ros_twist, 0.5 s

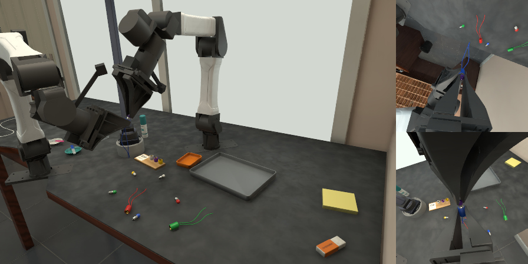R 281 8 218, -29 74 -61, 90 43 9, 13. L 270 27 235, 35 -56 -75, 72 67 -17, 9. Camera 947 42 444, -90 21 -38, 25 97 -5

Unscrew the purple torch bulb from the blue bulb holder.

right_twist: {linear: {x: 0.002, y: 0.000, z: 0.002}, angular: {x: 0.01, y: 0.00, z: 0.00}}
right_gripper: {position: 0.003}
left_twist: {linear: {x: 0.002, y: -0.001, z: 0.004}, angular: {x: -0.78, y: 1.28, z: 1.65}}
left_gripper: {position: 0.005}
